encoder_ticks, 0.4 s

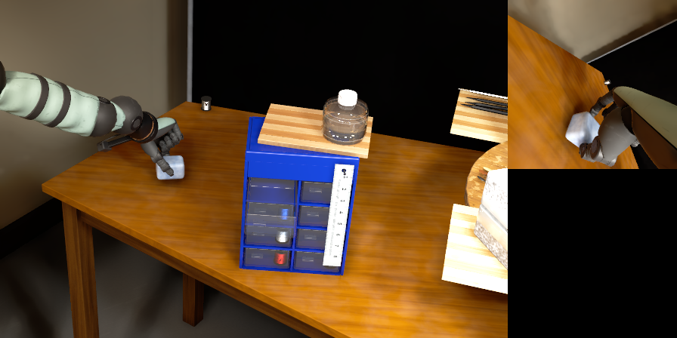R joints 21 36 31 -21 -21 -49, 652 -157 44, 31 -34 -89, 81 58 6, 25, tips 14 17 124, 23 71 125, 5 44 66, -12 41 58, -27 38 53. Torso joints 506. Base. Camera -543 -1141 1020, 71 45 -54, 57 -82 5
2289,2454,2403,1805,1809,1488,25,14,17,124,23,71,125,5,44,66,-12,41,58,-27,38,53,506,0,0,2048

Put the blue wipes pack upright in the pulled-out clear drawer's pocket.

2357,2374,2626,1746,1702,1489,11,17,33,121,22,57,122,5,44,63,-12,43,56,-27,39,51,506,0,0,2048
